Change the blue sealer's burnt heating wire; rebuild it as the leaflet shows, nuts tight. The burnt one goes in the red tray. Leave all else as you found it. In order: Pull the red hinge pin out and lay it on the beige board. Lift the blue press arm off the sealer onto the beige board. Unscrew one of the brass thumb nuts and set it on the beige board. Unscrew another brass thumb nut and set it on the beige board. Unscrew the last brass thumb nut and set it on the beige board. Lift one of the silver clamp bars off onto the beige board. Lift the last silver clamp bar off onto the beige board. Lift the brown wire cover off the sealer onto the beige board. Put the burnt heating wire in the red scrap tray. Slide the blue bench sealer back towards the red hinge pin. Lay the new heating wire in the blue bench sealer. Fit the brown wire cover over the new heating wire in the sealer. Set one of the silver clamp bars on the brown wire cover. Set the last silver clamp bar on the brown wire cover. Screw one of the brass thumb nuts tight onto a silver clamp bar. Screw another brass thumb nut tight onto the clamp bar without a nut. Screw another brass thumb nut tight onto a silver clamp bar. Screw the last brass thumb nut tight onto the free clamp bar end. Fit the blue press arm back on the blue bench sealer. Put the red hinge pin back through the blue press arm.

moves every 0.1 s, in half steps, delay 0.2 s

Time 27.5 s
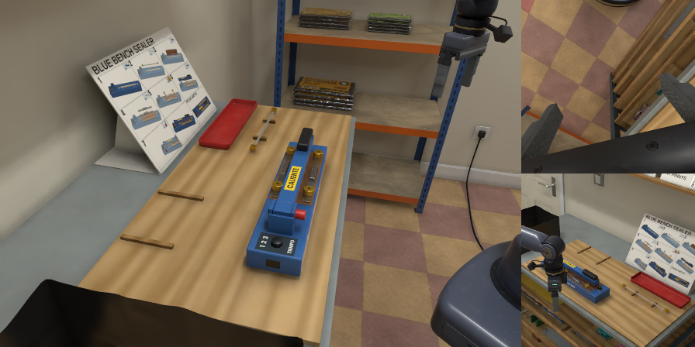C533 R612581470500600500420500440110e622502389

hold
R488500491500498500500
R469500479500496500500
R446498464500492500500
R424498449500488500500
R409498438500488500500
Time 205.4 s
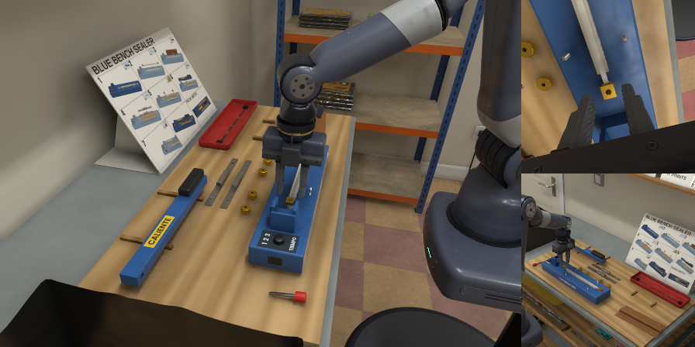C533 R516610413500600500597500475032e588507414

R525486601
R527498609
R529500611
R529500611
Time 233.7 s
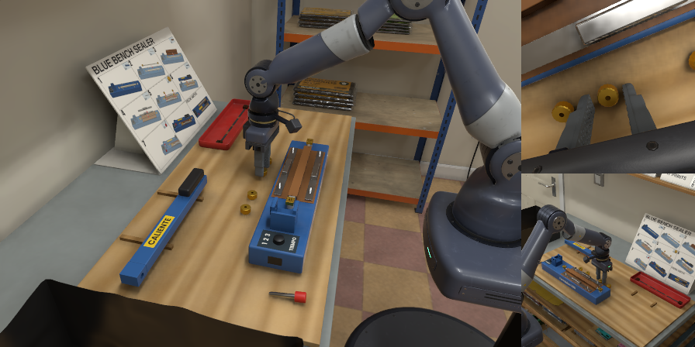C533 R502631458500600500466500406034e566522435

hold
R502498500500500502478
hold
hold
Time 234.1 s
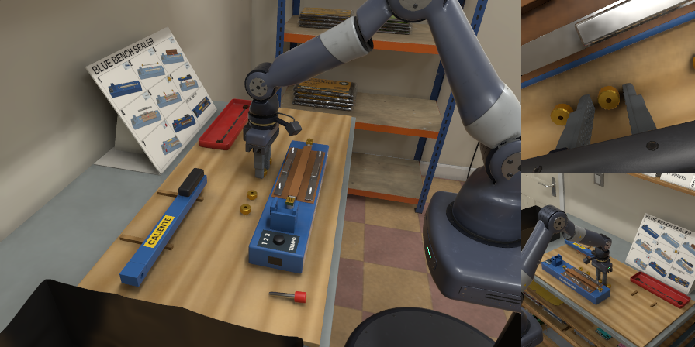C533 R502631458500600500466500406031e566522435

hold
hold
hold
R502480500500490500500
R502462500500472500500
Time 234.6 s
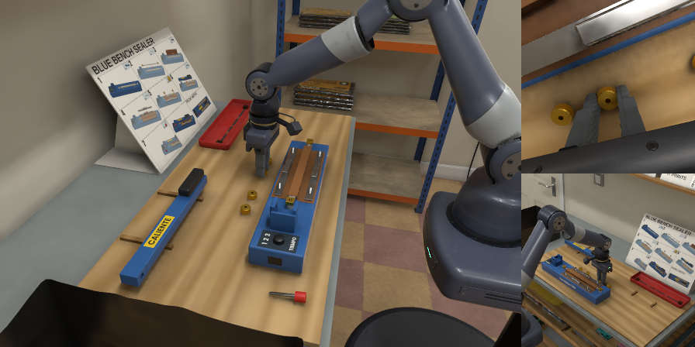C533 R502631458500600500466500406021e566522435

R502454500500438500500
R502454500500406500500
R506456502500390500500
R512456503500386500500
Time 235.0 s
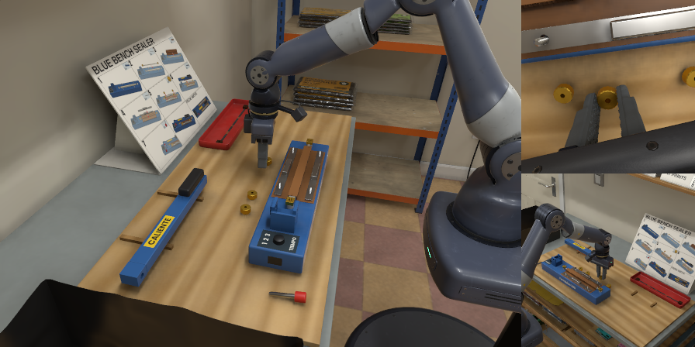C533 R502623458500600500511500401021e570519434

R518458505500388500500
R522462505500388500500
R530468509500386500500
R537474510500386500500
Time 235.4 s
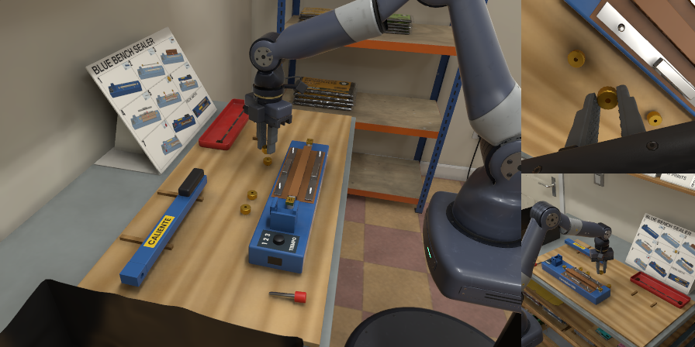C533 R507613459500600500588500452021e575515433

R538480510500386500500
R541486512500386500500
R543492512500386500500
R543498512500390500500
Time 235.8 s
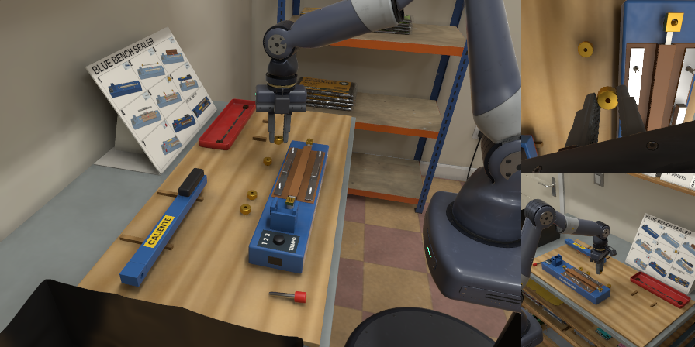C533 R514610461500600500597500525021e582511432

R534510508500420500500
R524520507500452500500
R512516503500478500500
hold
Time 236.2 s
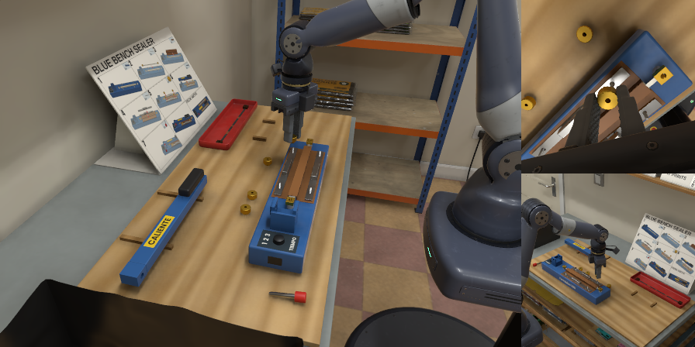C533 R521612463500600500563500578021e586509432

hold
hold
hold
R502508500
R500518500
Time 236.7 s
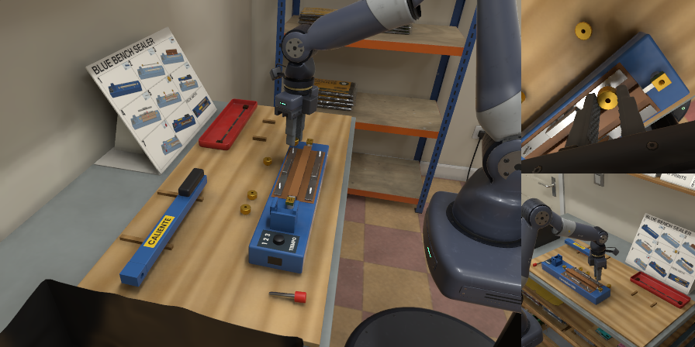C533 R521613463500600500562500578021e586509433

R500522500
R502518500
R502510500
hold
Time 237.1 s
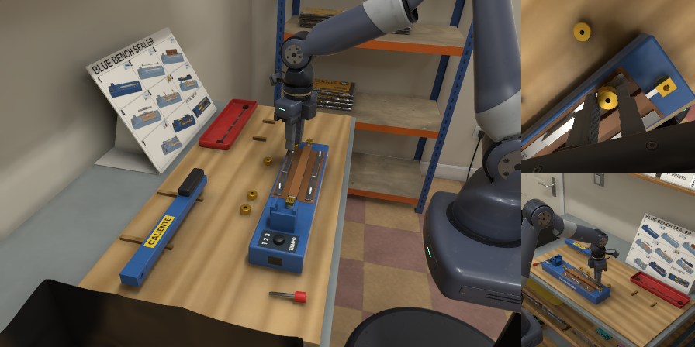C533 R521617463500600500562500578021e584510433

hold
R502500500500550500500
R502500500500598500500
R502500500500616500500
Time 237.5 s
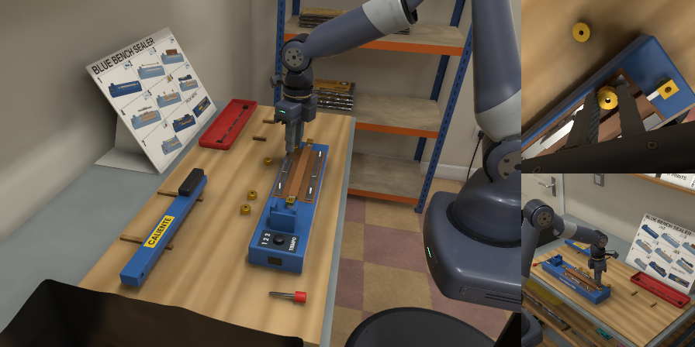C533 R521617463500600500573500568021e584510434

R502500500500618500500
R502500500500618500500
R502500500500618500500
R502500500500616500500
